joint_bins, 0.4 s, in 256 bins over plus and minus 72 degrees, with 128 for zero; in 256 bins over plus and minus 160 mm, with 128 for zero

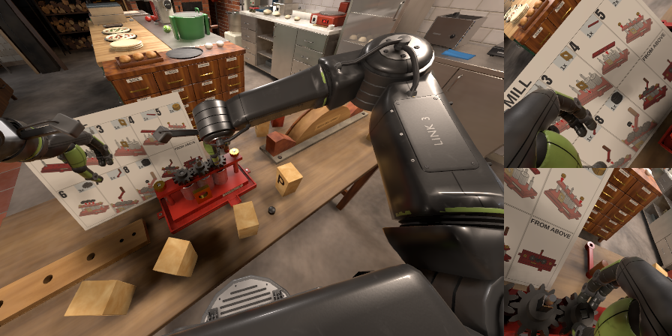R joints 110 17 -106 108 -114 75 -84, 481 8 946, 2 1 -100, 100 1 2, 20, tips 15 29 124, 24 64 125, 6 64 125, -10 43 56, -22 42 51. L joints 110 72 -93 125 74 -78 55, 442 279 1006, 0 0 -100, -100 -1 0, 38, tips 15 -20 124, 24 -73 125, 6 -73 125, -10 -40 66, -22 -39 59. Torso joints 352. Base. Camera 98 -16 1317, 64 -15 -76, -23 -97 0

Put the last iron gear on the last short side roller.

128 128 128 128 128 128 128 67 127 112 132 129 138 131 128 137 130 128 128 128 128 128 128 128 128 128 128 128 128 128 102 128 128 128 128 128 128 128 128 128 128 128 128 128 128 128 128 128 128 128
